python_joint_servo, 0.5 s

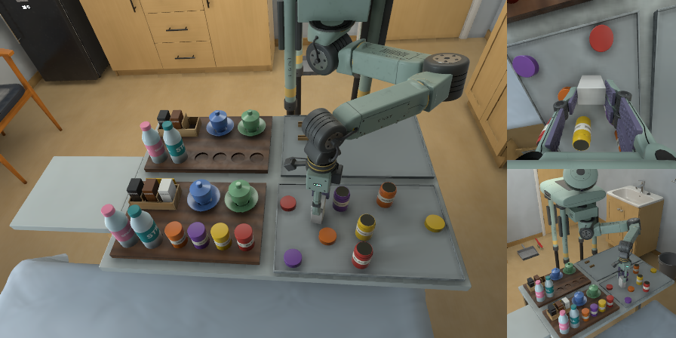R joints -55 101 82 107 77 94 44, 697 0 84, 0 1 -100, -99 13 0, 43. Torso joints 603. Base. Camera 1206 -3 804, -63 -19 -76, -18 98 -10
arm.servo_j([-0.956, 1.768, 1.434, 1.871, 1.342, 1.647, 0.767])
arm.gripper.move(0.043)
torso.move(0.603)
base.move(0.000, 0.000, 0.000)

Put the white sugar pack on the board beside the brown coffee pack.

arm.servo_j([-0.952, 1.805, 1.388, 1.844, 1.295, 1.685, 0.775])
arm.gripper.move(0.041)
